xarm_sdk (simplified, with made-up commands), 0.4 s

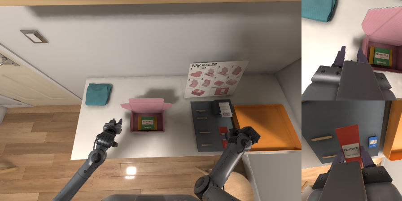R 274 -521 86, 0 -2 -100, 4 -100 2, 53. L 371 222 155, 61 0 -79, 0 -100 0, 39. Base. Head 0 69. Camera 216 0 933, 36 0 -93, 0 -100 0
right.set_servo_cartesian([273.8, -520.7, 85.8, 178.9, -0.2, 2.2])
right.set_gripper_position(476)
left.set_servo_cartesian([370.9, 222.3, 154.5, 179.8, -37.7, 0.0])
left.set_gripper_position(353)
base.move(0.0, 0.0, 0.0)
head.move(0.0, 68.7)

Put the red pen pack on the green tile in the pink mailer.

right.set_servo_cartesian([298.9, -415.9, 134.0, 179.5, -0.1, 22.5])
right.set_gripper_position(379)
left.set_servo_cartesian([371.2, 222.5, 154.5, 179.9, -37.7, 0.0])
base.move(0.0, 0.1, 0.0)
